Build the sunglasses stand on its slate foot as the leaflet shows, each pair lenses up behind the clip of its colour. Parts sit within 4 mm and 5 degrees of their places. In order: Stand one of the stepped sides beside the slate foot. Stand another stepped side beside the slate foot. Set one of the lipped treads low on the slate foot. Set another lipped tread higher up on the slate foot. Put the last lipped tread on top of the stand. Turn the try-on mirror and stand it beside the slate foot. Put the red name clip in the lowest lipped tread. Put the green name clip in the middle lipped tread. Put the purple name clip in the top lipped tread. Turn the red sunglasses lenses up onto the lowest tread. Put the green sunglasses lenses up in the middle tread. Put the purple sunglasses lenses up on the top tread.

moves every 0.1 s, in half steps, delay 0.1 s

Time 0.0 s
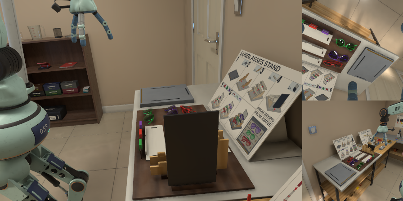C523 R440522457500600500499500600142t500418647i571541647m429541647e354444459

hold
B504500500
B516502502
B531503503
B544505505
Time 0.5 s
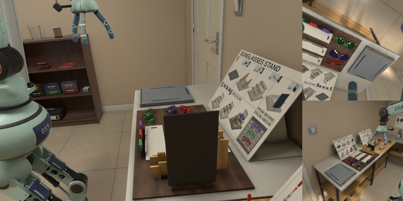C523 R445521458501600500498500600142t500418647i571541647m429541647e360444460

B553506505
B557506506
B556506506
B550505505
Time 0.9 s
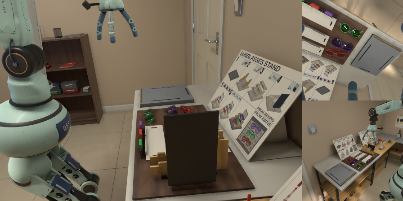C523 R467522462500600500497500600142t500418647i571541647m429541647e378444462

B539504504
B525503503
B510501501
hold
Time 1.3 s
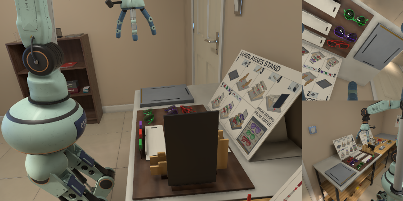C523 R483522465500600500496500600142t500418647i571541647m429541647e396444464

hold
hold
hold
hold
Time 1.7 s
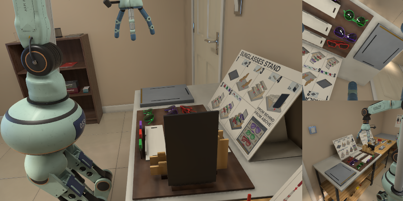C523 R481521464500600500496500600142t500418647i571541647m429541647e396444464

hold
hold
R505504492500508500500t500512500i490494500m510494500
R512512483500518500500
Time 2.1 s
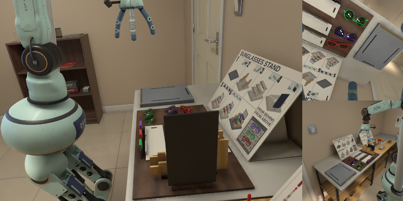C523 R482522464500600500497500600142t500418647i571541647m429541647e396444464

R519522470500534500500t500511500i491495500m509495500
R527530457500550500500t500507499i491495499m509495499
R532536447500560500500t500506500i491495500m509495500
R536540441500566500500t500505500i491495500m509495500
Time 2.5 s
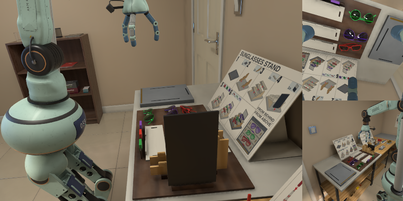C523 R487528455500600500532500595113t500434647i555532647m445532647e403445464

R538540442498568500500t500506500i490494500m510494500
R538542442498568500500t500507500i490494500m510494500
R536542441498566498500t500508500i490494500m510494500
R536542439498568498500t500508500i490494500m510494500
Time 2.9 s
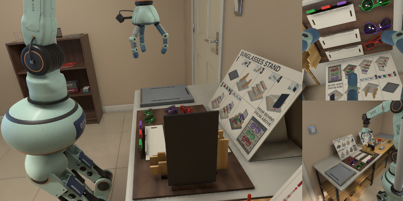C523 R496537442500600500574500567091t500442647i544525647m456525647e415447461

R536540439500568500500t500508500i490494500m510494500
R536540439500568500500t500508500i489494500m511494500
R538542440498568500500t500508500i489494500m511494500
R538542440498568498500t500511500i489494500m511494500
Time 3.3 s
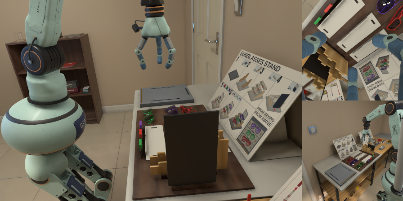C523 R503545431499600500596501528070t500451647i534520647m466520647e424451457

R536542441498568498500t500512500i489494500m511494500
R536542439500570500500t500512500i494496500m506496500
R538542440500570500500t500512500i495497500m505497500
R538542442498568498500t500513500i496498500m504498500
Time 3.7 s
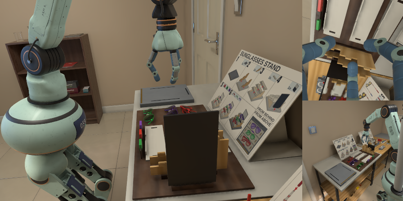C523 R512555416499600501595501470042t500466647i523513647m477513647e438459448

R536540441498566498500t500503499i494497498m506497498
R536540439498568500500t500513495i481489491m519489491
R536540439500568500500t500505499i494497498m506497498
R538542440500568498500t500514495i487492493m513492493
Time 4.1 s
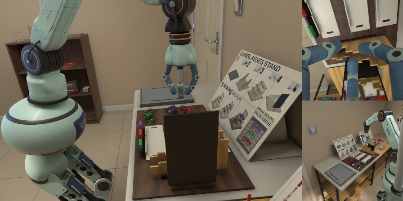C523 R520564404499600501569501427014t500479644i510506642m490506642e448469440

R536542439498568498500t500498502i510506504m490506504
R536542441498568500500t500497502
R534538445498562500500
R531534451498556498500i505503502m495503502
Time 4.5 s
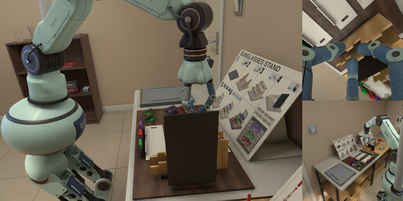C523 R528573391499600500525500403027t500478646i518511646m482511646e457482431

R522524466500540498500
R512516479500524498500
R507508491
R502500498498504500500
